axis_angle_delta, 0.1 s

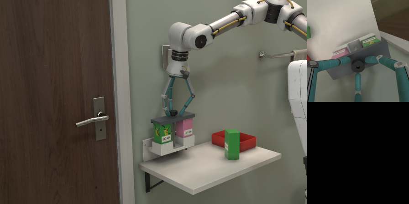R 555 145 994, 19 1 -98, 74 65 15, 41, tips 0 -27 200, 23 13 200, -23 14 199. Camera -567 992 1351, 81 -55 -22, -57 -82 -3

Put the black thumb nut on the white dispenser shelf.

position: 0.0 0.0 0.0; rotation: 0.20 0.02 -0.98 34.7; gripper: 4.1; thumb: 0.0 0.0 0.0; index: 0.0 0.0 0.0; middle: 0.0 0.0 0.0
